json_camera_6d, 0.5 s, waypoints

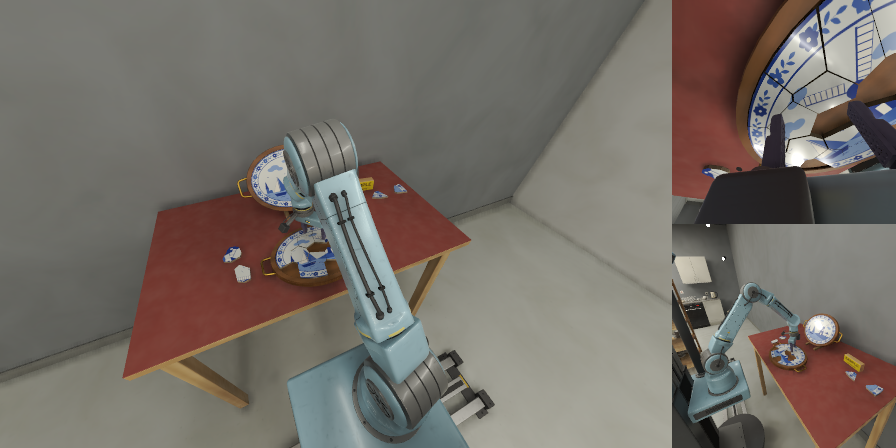R -106 22 801, 1 72 69, 92 27 -29, 63. Base. Camera 626, 0 -72 -70
{"arm": {"position": [-0.106, 0.022, 0.801], "rotation": [0.402, -0.635, 0.659, 0.915, 0.274, -0.294], "gripper": 0.063}, "base": [0.000, 0.000, 0.000]}

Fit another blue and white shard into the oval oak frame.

{"arm": {"position": [-0.281, 0.047, 0.763], "rotation": [0.224, -0.676, 0.702, 0.975, 0.155, -0.162], "gripper": 0.063}, "base": [0.000, 0.000, 0.000]}
